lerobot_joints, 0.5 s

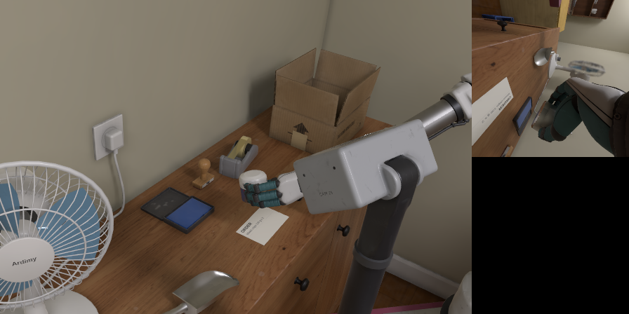R joints 37 62 70 137 -48 -15 -105, 672 224 119, 65 62 -44, -69 72 0, 53, tips 16 12 124, 21 80 125, 4 81 125, -13 80 121. Camera -188 502 781, 82 -20 -54, -19 -98 8
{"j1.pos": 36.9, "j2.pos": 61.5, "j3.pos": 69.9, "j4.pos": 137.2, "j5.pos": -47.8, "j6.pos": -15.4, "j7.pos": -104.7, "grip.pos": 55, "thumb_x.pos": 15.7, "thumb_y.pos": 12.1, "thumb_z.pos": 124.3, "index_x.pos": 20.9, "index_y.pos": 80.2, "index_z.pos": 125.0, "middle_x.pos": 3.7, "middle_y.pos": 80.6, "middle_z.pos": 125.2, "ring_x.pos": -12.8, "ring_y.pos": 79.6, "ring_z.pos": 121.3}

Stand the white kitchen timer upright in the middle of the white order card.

{"j1.pos": 41.9, "j2.pos": 71.9, "j3.pos": 62.1, "j4.pos": 140.1, "j5.pos": -58.2, "j6.pos": -29.3, "j7.pos": -118.6, "grip.pos": 40, "thumb_x.pos": 14.4, "thumb_y.pos": 40.1, "thumb_z.pos": 118.4, "index_x.pos": 20.2, "index_y.pos": 67.6, "index_z.pos": 123.6, "middle_x.pos": 4.0, "middle_y.pos": 72.0, "middle_z.pos": 123.7, "ring_x.pos": -12.5, "ring_y.pos": 75.6, "ring_z.pos": 121.3}
